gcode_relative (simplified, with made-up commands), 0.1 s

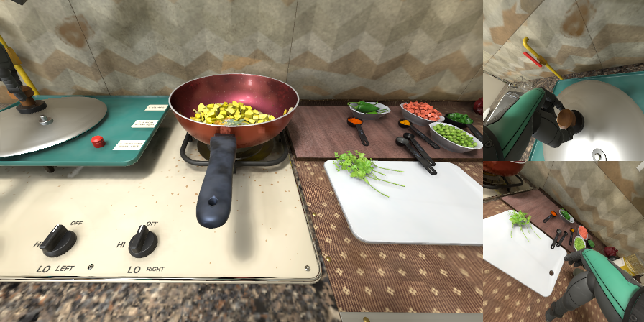R 390 -451 105, 0 0 -100, 100 0 0, 96, tips 15 -12 123, 21 106 124, 4 106 125, -13 107 122, -28 104 102. L 653 488 135, 0 1 -100, -77 -64 0, 21, tips 16 -23 124, 15 -73 125, 7 -44 71, -10 -40 65, -21 -40 58. Base. Head 0 24. Camera 217 0 305, 76 0 -65, 0 -100 0

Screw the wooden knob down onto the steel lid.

T2 G91 G1 X0.0 Y0.0 Z0.0 A0.0 B0.0 C0.0 S5.4
T2 M100 (thumb) -2.2 -1.1 -0.3
T2 M100 (index) 2.0 0.1 -0.4
